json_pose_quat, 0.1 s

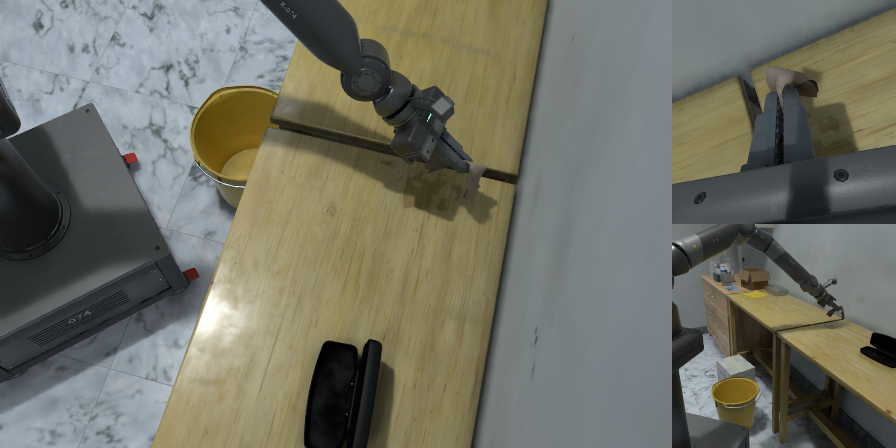R 719 -545 778, 45 -64 -62, -82 -58 0, 3. Camera 271 -885 1700, 22 34 -91, 86 -50 2
{"arm": {"position": [0.719, -0.545, 0.778], "rotation": [0.203, 0.798, -0.414, 0.388], "gripper": 0.003}}

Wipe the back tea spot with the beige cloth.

{"arm": {"position": [0.678, -0.512, 0.776], "rotation": [0.200, 0.801, -0.419, 0.377], "gripper": 0.000}}
